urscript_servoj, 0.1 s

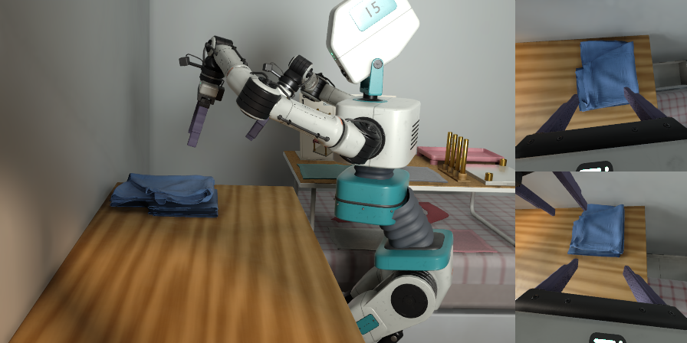R joints 105 23 -71 117 -96 83 76, 415 47 981, 44 41 -80, 41 -88 -23, 109. L joints 120 45 -91 92 99 -97 74, 522 239 994, 30 0 -95, 43 -90 13, 109. Torso joints 197. Base. Camera -254 1825 1288, 33 -92 -22, -94 -35 4
servoj([1.8355, 0.4046, -1.2448, 2.0397, -1.6691, 1.4504, 1.3315]) # right
rq_move(37) # right
servoj([2.0967, 0.7846, -1.5967, 1.6133, 1.7316, -1.6960, 1.2976]) # left
rq_move(38) # left
set_torso([0.197])
set_base([0.000, 0.000, 0.0000])

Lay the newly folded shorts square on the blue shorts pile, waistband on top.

servoj([1.8641, 0.4134, -1.2251, 2.0487, -1.6101, 1.4977, 1.3387]) # right
rq_move(21) # right
servoj([2.1304, 0.8745, -1.5627, 1.7362, 1.7798, -1.7588, 1.3331]) # left
rq_move(22) # left
set_base([0.000, 0.000, -0.0002])
